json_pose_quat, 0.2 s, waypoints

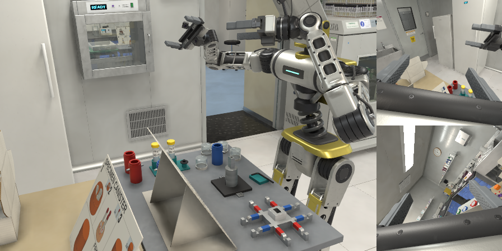R 497 -172 587, 85 48 23, 48 -49 -73, 110. L 418 104 605, 71 -70 -7, -67 -65 -35, 110. Base. Camera 959 1025 722, -35 -86 -36, -92 39 -3
{"right": {"position": [0.497, -0.172, 0.587], "rotation": [0.494, -0.611, 0.100, -0.611], "gripper": 0.110}, "left": {"position": [0.418, 0.104, 0.605], "rotation": [0.140, 0.616, -0.394, 0.667], "gripper": 0.110}, "base": [0.000, 0.000, 0.000]}

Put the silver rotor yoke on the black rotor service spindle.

{"right": {"position": [0.504, -0.152, 0.590], "rotation": [0.572, -0.569, 0.080, -0.586]}}
